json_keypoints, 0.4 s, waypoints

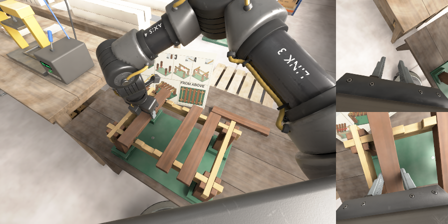R 493 4 212, 18 -16 -97, -65 -76 0, 45. L 479 535 256, 34 3 -94, 9 -100 0, 36. Base. Head -10 53. Camera 123 -13 699, 59 -10 -80, -17 -98 0
{"right": {"points": [470.7, 23.1, 328.6, 513.9, 29.0, 212.1, 471.7, -21.0, 212.3]}, "left": {"points": [438.2, 531.4, 368.9, 481.0, 506.9, 256.0, 476.2, 562.3, 255.8]}, "base": [0.0, 0.0, 0.000], "head": [-0.175, 0.926]}

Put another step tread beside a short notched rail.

{"right": {"points": [470.6, 22.7, 317.5, 509.3, 23.2, 201.0, 476.2, -16.0, 201.2]}, "left": {"points": [438.2, 531.5, 368.8, 481.0, 507.0, 255.9, 476.2, 562.4, 255.8]}, "base": [0.2, 0.0, 0.000]}
